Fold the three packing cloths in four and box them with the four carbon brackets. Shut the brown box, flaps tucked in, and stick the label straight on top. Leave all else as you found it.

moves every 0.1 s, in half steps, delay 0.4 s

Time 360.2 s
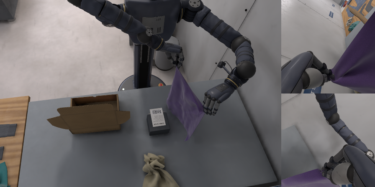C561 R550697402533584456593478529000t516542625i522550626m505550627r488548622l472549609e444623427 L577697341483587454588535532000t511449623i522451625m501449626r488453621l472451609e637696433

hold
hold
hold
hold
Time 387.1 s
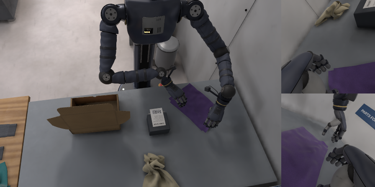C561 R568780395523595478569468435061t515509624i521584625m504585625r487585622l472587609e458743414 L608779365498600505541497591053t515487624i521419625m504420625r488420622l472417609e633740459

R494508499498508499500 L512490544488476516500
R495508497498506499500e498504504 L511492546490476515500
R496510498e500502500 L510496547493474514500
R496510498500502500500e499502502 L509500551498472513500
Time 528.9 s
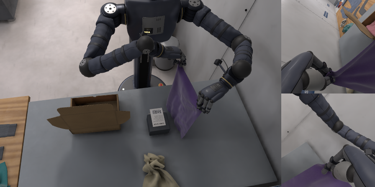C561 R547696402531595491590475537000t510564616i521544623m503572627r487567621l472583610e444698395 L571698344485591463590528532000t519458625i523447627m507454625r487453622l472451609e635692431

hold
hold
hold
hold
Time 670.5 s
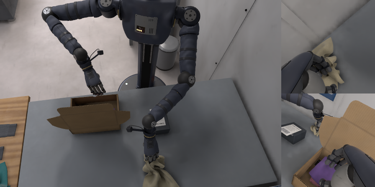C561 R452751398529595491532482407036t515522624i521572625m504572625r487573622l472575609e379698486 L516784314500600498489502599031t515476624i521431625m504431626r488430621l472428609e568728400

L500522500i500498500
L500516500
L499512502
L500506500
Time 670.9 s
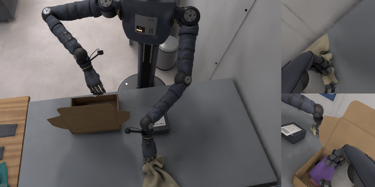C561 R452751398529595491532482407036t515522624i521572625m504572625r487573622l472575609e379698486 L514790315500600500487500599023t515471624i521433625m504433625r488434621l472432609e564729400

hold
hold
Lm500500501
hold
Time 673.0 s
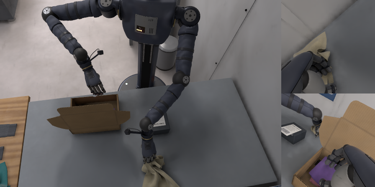C561 R452751398529595491532482407036t515522624i521572625m504572625r487573622l472575609e379698486 L514795315500600498487502599029t515475624i521431625m504432625r488431621l472429609e562730401

L501504498t500495500m500504500r500505500l500505500
L500504496i500505500r500505500l500505500
L501504494t500496500i500505500m500504501r500505500l500506500
L501504494t500496500i500505500m500503501r500505500l500506500
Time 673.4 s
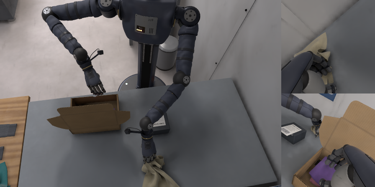C561 R452751398529595491532482407036t515522624i521572625m504572625r487573622l472575609e379698486 L514795315500600496487504599029t515475624i521432625m504432625r488431621l472429609e563731402

L500504496t500496500i500505500m500503501r500505500l500506500
L500504496t499496500i500505500m500504501r500505500l500506500
L501504494t499496500i500505500m500504501r500505500l500506500
L501504494t500496500i500505500m500504500r500505500l501506500
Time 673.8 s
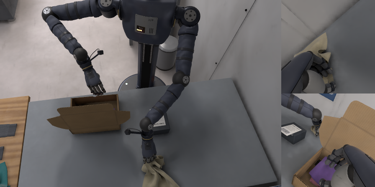C561 R452751398529595491532482407036t515522624i521572625m504572625r487573622l472575609e379698486 L514795314500600496487504599017t515469624i521438625m504437625r488437622l472436610e562730401

L501504494t500495500i500505500m500505500r500505500l501506500
L500504496t500495500i500505500r500505500l500506500
Lt500495500i500506500m500504501r500505500
L500506500t500494500i500506499m500504501r500505500l500503499
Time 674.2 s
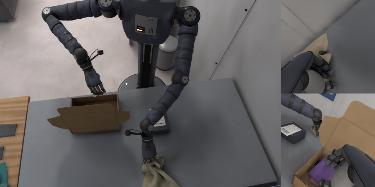C561 R452751398528595491532482407036t515522624i521572625m504572625r487573622l472575609e379698486 L514795313500600496487504599008t515465624i521443626m504442625r488443622l472443610e560730401

Lt500494499m500504500r500504500
Lt500493499m500505500
L502506501t501491497i499505498m500501499
Lt503478491i498512495m500504497
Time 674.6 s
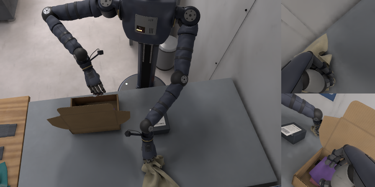C561 R452751398529595491532482407036t515522624i521572625m504572625r487573622l472575609e379698486 L514795312500600496487504599000t515460625i521449626m504448625r488450622l472450610e559729401

Lt504467483i497519491m501507495
Lt505467482i498521490m501508496
hold
hold
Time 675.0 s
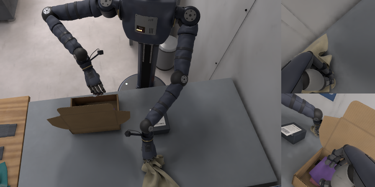C561 R452751398529595491532482407036t515522624i521572625m504572625r487573622l472575609e379698486 L514795312500600496487504599000t514458625i521450626m504451625r488453622l472451609e559729401

Li497521490
L500500500
L500494500
L500490500
L500484500
L497480501
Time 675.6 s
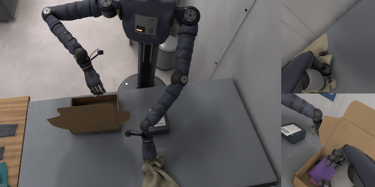C561 R452751398529595491532482407036t515522624i521572625m504572625r487573622l472575609e379698486 L514795312500600496487504599000t514453623i522450626m505451624r488453622l472451609e559729401

L500480500
L500482500
L501484498
L500484500
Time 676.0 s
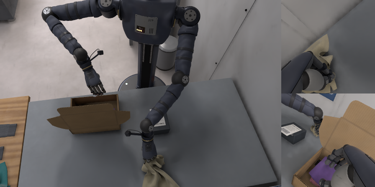C561 R452751398529595492532482407036t515522624i521572625m504572625r487573622l472575609e379698486 L514792312500600497487503599000t514453623i522451625m505451625r488453622l472451609e560729400

Lt502499500i499502499m499500500r500496500l500496500
Lt501501500i499500500m499499501
Lt500502500i499500500m499498501
Lt500501499i500501499
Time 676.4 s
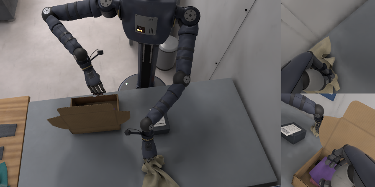C561 R452751398529595491532482407036t515522624i521572625m504572625r487573622l472575609e379698486 L514789312500600497487503599000t514453623i522451625m505451625r488453622l472451609e562728400

hold
Lt500499499
hold
Lt501497499i500499500m500501500
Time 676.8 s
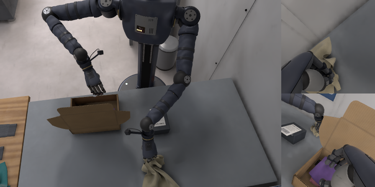C561 R452751398529595491532482407036t515522624i521572625m504572625r487573622l472575609e379698486 L514788312500600497487503599000t514456624i522448626m504450625r488449622l472448609e562728400

hold
hold
Lt501497499
hold
hold
Li501498501
Lm500501499
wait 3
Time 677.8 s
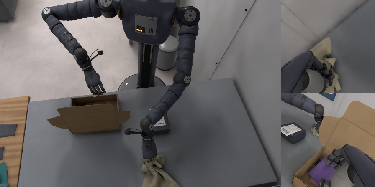C561 R452751398529595491532482407036t515522624i521572625m504572625r487573622l472575609e379698486 L514788312500600497487503599000t513458623i522451625m503449626r488449622l472447609e562728400

hold
Li500501500
Lt500497499
Li499501499
hold
Lt500499500i499499500m501500500r500498500l500498501
L500500500498498499500t500508501i501493502m500493501r499492500l499492501
L501502498498496499500t500517501i502486501m500487500r500488500l500486501
L500504500498496499500t500519500i500488499m500484500r500485500l501486500
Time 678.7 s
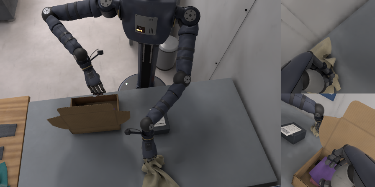C561 R452751398529595491532482407036t515522624i521572625m504572625r487573622l472575609e379698486 L514788312500600497487503599000t513457623i523449626m503449625r488449622l472447609e562728400

L500504500497496501500t500513500i499489499r500489500l501490499
L500504500496496498500i498492499r500493500l500494499
L501504498t501501500i499495500m500498500
L501504498498498499500
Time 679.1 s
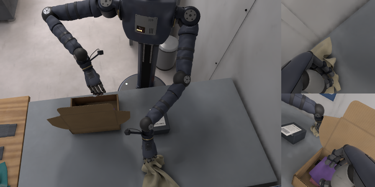C561 R452751398529595491532482407036t515522624i521572625m504572625r487573622l472575609e379698486 L514788312501600496486504599006t513464624i523443627m504443626r487442622l472440610e562728400

L503506499497496501500
L500510500497496501500
L500512500497498501500t501500501i499501500
L500512500498498499500
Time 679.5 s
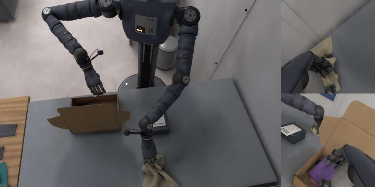C561 R452751398529595491532482407036t515522624i521572625m504572625r487573622l472575609e379698486 L514789311501600494483506598030t513476624i522432626m504432626r487431622l472429609e561728400

L502510501498498499500
hold
hold
hold
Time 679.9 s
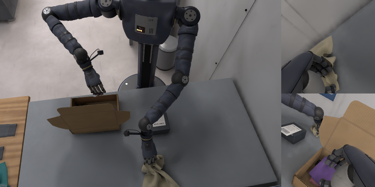C561 R452751398529595491532482407036t515522624i521572625m504572625r487573622l472575609e379698486 L514791311501600492481508598030t514476624i521431626m504432626r487430622l472429609e560729401

L500500500
L500502500
L498504499
L500504500
L500504500
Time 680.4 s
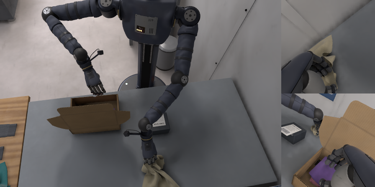C561 R452751398529595491532482407036t515522624i521572625m504572625r487573622l472575609e379698486 L515792311501600491480509598029t515476625i521431626m504432626r487430622l472429609e560729401

hold
L500504500
L503504499
hold
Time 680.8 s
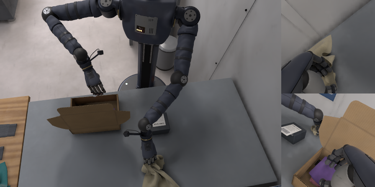C561 R452751398529595491532482407036t515522624i521572625m504572625r487573622l472575609e379698486 L514793311501600491481509598029t515476625i521431626m504432626r487430622l472429609e559729401

L500504500
L500504500m500499500
hold
hold
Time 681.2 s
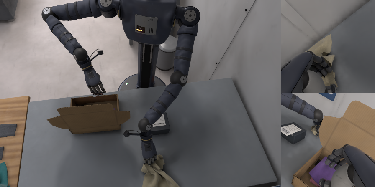C561 R452751398529595491532482407036t515522624i521572625m504572625r487573622l472575609e379698486 L514794311501600491480509598029t515476625i521431626m504432626r487430622l472429609e558729401

hold
L500502500m501500499
L500504500
L500506500
hold
L500504500
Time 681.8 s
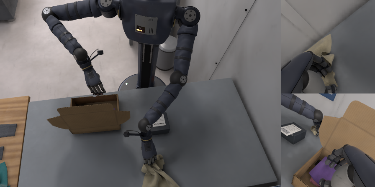C561 R452751398529595491532482407036t515522624i521572625m504572625r487573622l472575609e379698486 L514794311501600491480509598030t515476625i521431626m504431626r487430622l472429609e558729401

L501506498m499499501
hold
L502508501t501499500
hold
hold
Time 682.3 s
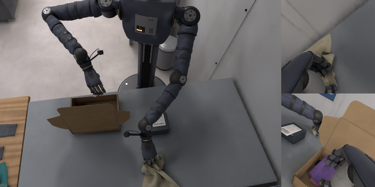C561 R452751398529595491532482407036t515522624i521572625m504572625r487573622l472575609e379698486 L514795311501600491480509598030t515476625i521431626m505431625r487430622l472429609e557729401

Lr500501500
hold
Lt501499499m500501500
hold
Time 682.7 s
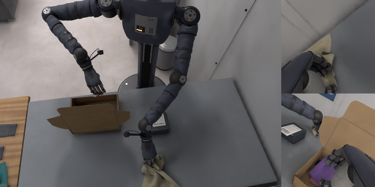C561 R452751398529595491532482407036t515522624i521572625m504572625r487573622l472575609e379698486 L514795311501600491481509598030t515475625i521431626m504431625r487431622l472429609e557729401

hold
Lt501499500r501500500
Lt500497501i500505500m500504500r500504500l500505500
Li500506500m500505500r500505500
L501508498t500496500i500506500m500505500r500505500l501505500
Lt500495500i500506500m500505500r500505500l501505500
Lt500494500i500506500m500505500r500505500l500505500
Li500506500m500505500r500505500l500504500
L502508501t500494500i500507500m500505500r500505500l500504500
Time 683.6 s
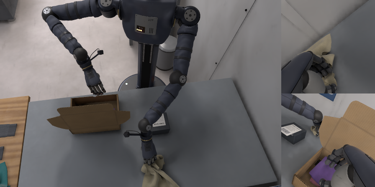C561 R452751398529595491532482407036t515522624i521572625m504572625r487573622l472575609e379698486 L514795311501600491481509598027t515475624i521434626m504433625r488433622l472431609e557729401

Lt500493500i500507500m500505500r500505500l500505500
Lt500493499i500507499m500505500r500505500
Lt501492499i500508498m500505500r500505500l500505500
Lt501492499m500505500r500505500l500505500
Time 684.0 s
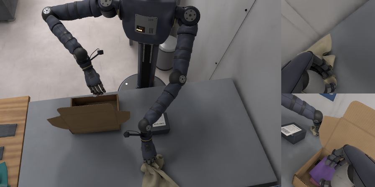C561 R452751398529595491532482407036t515522624i521572625m504572625r487573622l472575609e379698486 L514795311501600491481509598016t515471625i521442626m504440625r488440622l472438609e557729401

Lm500505500r500505500l500505500
Lt501496499i500503499m500501500r500505500l500506500
Lt502483495i499509497m501504498
Lt504471488i498516493m501507496
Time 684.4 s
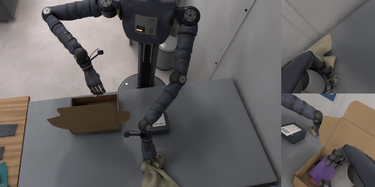C561 R452751398529595491532482407036t515522624i521572625m504572625r487573622l472575609e379698486 L514795311501600491481509598005t514466625i521448626m504445625r488446622l472443609e557729401

Lt505463482i497521490m501510495
hold
hold
hold
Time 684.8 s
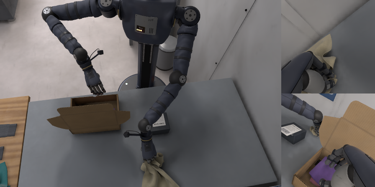C561 R452751398529595491532482407036t515522624i521572625m504572625r487573622l472575609e379698486 L514795311501600491481509598002t514465625i521450626m504447626r488452622l472449609e557729401

hold
hold
hold
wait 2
L502510501
